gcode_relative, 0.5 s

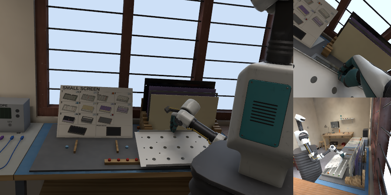R 480 -406 940, 19 -13 -97, 69 -69 23, 0, tips 14 41 124, 22 50 125, 4 51 124, -11 43 56, -22 41 51. Base. Camera -108 740 1433, 54 -80 -25, -81 -58 8

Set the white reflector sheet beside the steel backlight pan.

G91 G1 X5.2 Y-4.1 Z-43.2 A8.7 B8.5 C0.7 S0.0
